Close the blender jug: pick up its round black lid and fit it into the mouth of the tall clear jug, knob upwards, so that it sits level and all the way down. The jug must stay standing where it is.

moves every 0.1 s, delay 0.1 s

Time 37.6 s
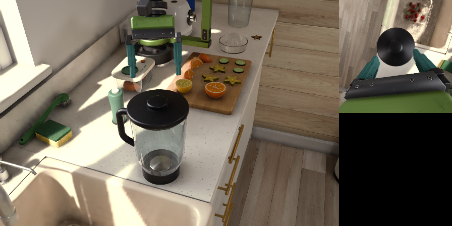C537 R486605425503589454400500494094e486566528

R500495513501500500500
hold
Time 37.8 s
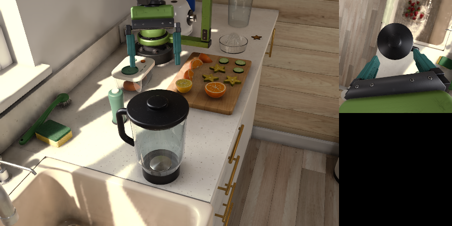C537 R486602430503589455400500494094e486561533

R500500500
hold
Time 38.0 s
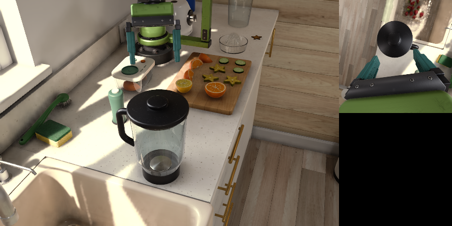C537 R486602431503589455400500494094e486561534

hold
hold
